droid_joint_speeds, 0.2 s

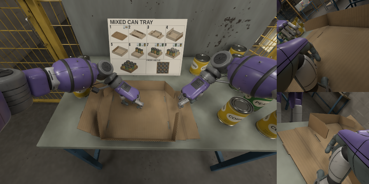R joints 85 48 -76 74 117 -84 -100, 455 -213 891, -3 8 -100, -48 87 9, 29, tips 16 16 107, 16 77 107, 6 44 74, -10 40 66. L joints 92 29 -98 70 131 -59 -92, 467 32 854, -6 -16 -99, 38 91 -17, 28, tips 16 -18 106, 16 -77 108, 6 -43 75, -10 -40 66. Torso joints 468. Base. Head 1 50. Camera 144 1 1351, 64 1 -77, 1 -100 0

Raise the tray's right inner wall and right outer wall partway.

[0.00, -0.10, -0.20, -0.47, 0.03, -0.04, -0.47, 0.70, 0.000, 0.000, 0.000, 0.000, 0.000, 0.000, 0.000, 0.000, 0.000, 0.000, 0.000, 0.000, 0.01, 0.01, -0.01, 0.02, -0.01, 0.00, 0.03, 0.70, -0.004, -0.001, 0.006, 0.000, 0.000, 0.000, 0.000, 0.000, 0.000, 0.000, 0.000, 0.000, -0.001, 0.000, 0.000, 0.00, 0.00, 0.00]
